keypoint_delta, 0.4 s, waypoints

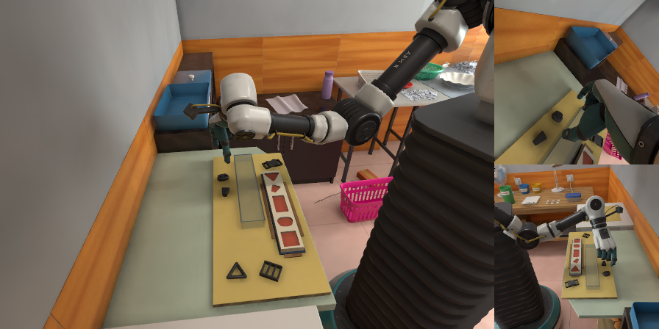R -79 407 641, 0 100 0, -41 0 91, 49, tips 15 0 124, 15 85 120, 6 44 74, -10 40 66, -22 39 60. Base. Camera 1371, -1 58 81, 100 2 0

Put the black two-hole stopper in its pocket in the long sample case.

R501550505485500518511500482t500519482i501488487m500500500r500500500l500500500 B500500500
